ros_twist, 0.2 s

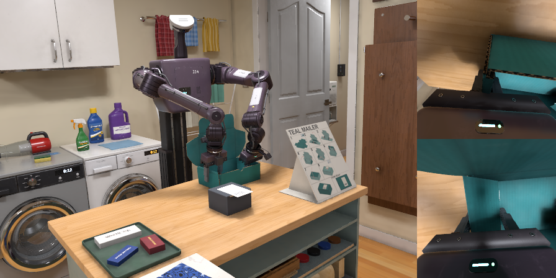R 456 -87 895, -23 4 -97, -9 99 6, 61. L 432 122 869, -40 4 -92, 10 -99 -8, 14. Base. Camera 1741 -858 1366, -84 50 -20, 52 85 -5

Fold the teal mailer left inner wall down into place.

right_twist: {linear: {x: -0.013, y: -0.066, z: -0.055}, angular: {x: -0.62, y: 0.69, z: 0.03}}
right_gripper: {position: 0.060}
left_twist: {linear: {x: 0.001, y: 0.003, z: -0.001}, angular: {x: 0.00, y: 0.00, z: 0.00}}
left_gripper: {position: 0.010}
cmd_vel: {linear: {x: 0.000, y: 0.000}, angular: {z: 0.00}}
